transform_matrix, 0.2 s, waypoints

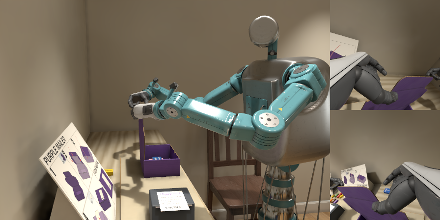R 629 -205 276, -7 92 -40, 100 7 0, 33, tips 15 14 124, 15 80 125, 6 44 74. L 628 69 275, -6 -92 -39, -100 7 0, 32, tips 15 -14 124, 15 -79 126, 7 -44 74. Base. Camera 716 1152 456, -15 -98 -15, -99 16 0
right matrix: -0.034 0.997 -0.067 0.629 0.394 0.075 0.916 -0.205 0.919 0.005 -0.395 0.276; gripper: 0.033; thumb: 0.015 0.014 0.124; index: 0.015 0.080 0.125; middle: 0.006 0.044 0.074
left matrix: -0.024 -0.998 -0.062 0.628 -0.387 0.067 -0.919 0.069 0.922 0.002 -0.388 0.275; gripper: 0.032; thumb: 0.015 -0.014 0.124; index: 0.015 -0.079 0.126; middle: 0.007 -0.044 0.074
base: 0.000 0.000 0.000

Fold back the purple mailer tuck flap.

right matrix: -0.032 0.997 -0.066 0.627 0.395 0.073 0.916 -0.194 0.918 0.003 -0.396 0.275; gripper: 0.027; thumb: 0.015 0.019 0.124; index: 0.015 0.075 0.125
left matrix: -0.024 -0.998 -0.062 0.628 -0.387 0.067 -0.920 0.058 0.922 0.002 -0.388 0.275; gripper: 0.026; thumb: 0.015 -0.019 0.124; index: 0.015 -0.074 0.126; middle: 0.007 -0.044 0.073
